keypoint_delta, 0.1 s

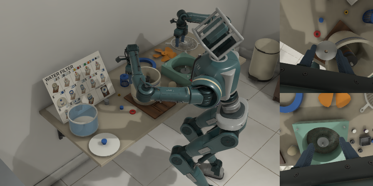R 281 1369 2161, 0 100 0, 57 0 82, 64. L -38 1353 1734, -1 100 1, 34 0 94, 51. Base. Camera 2297, 0 64 76, 100 0 0

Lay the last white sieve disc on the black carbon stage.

R500500500 L536498538498500496501500504 B500500500
